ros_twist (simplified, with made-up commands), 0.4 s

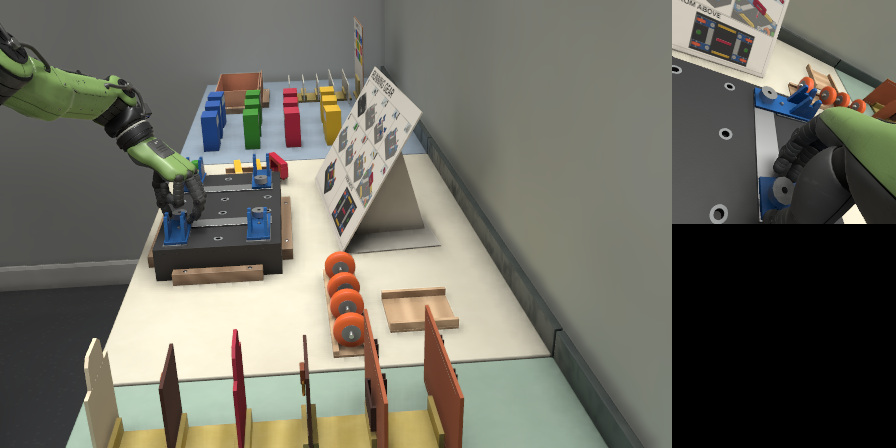R 264 -487 83, 1 0 -100, -15 -99 0, 35, tips 15 21 124, 24 72 125, 6 72 125, -10 41 61. Base. Camera -813 -1081 566, 88 25 -39, 26 -96 -3

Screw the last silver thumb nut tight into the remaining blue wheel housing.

twist: {linear: {x: -0.002, y: -0.007, z: 0.002}, angular: {x: -0.01, y: 0.00, z: 0.00}}
gripper: {position: 0.036}
thumb: {thumb_x: 0.000, thumb_y: 0.000, thumb_z: 0.000}
index: {index_x: 0.000, index_y: 0.000, index_z: 0.000}
middle: {middle_x: 0.000, middle_y: 0.000, middle_z: 0.000}
ring: {ring_x: 0.000, ring_y: -0.001, ring_z: 0.005}
cmd_vel: {linear: {x: 0.000, y: 0.000}, angular: {z: 0.000}}
